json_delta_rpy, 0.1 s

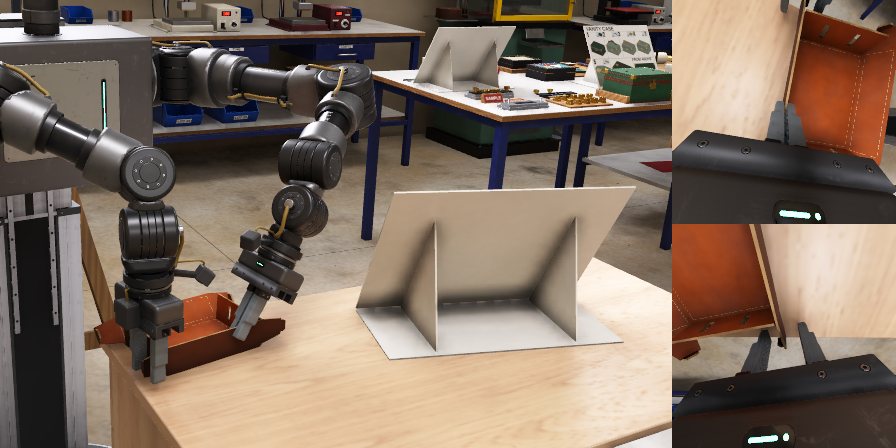R 594 -68 876, -1 0 -100, 100 10 -1, 39. L 583 93 890, 2 -53 -85, -100 -6 1, 2. Base. Camera 1669 -598 1514, -74 59 -32, 61 79 6

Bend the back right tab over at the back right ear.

{"right": {"grip": 0.40}, "left": {"grip": 0.00}}
